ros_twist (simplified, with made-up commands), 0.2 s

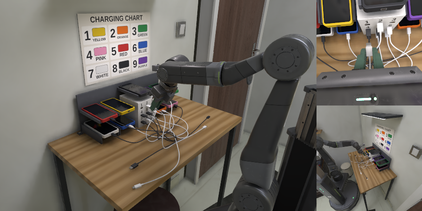R 258 -426 980, 23 -44 -87, -88 -47 0, 15. Camera 550 414 1384, -31 -86 -41, -94 34 2

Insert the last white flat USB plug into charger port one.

twist: {linear: {x: 0.072, y: -0.132, z: -0.069}, angular: {x: 0.00, y: 0.00, z: 0.00}}
gripper: {position: 0.000}
